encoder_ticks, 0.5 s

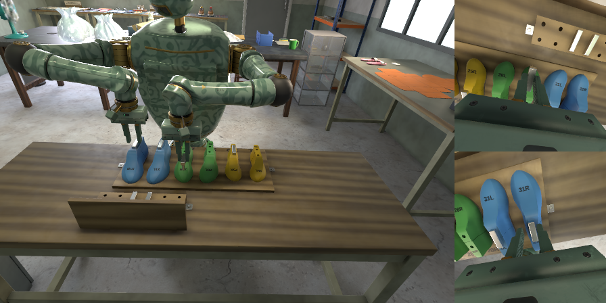R joints 115 42 -103 134 -118 96 -118, 381 -144 119, 0 0 -100, 0 -100 0, 27. L joints 103 21 -88 101 124 -112 -63, 493 46 131, 2 -1 -100, 0 -100 1, 13. Torso joints 209. Base. Camera 1116 157 590, -82 3 -57, 1 100 5
3352,2522,877,3568,710,3145,700,27,3215,2286,1052,3196,3461,776,1326,13,209,0,0,2048

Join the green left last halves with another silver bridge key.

3344,2398,864,3226,767,3128,482,30,3240,2465,1015,3551,3464,813,1483,0,209,0,0,2048
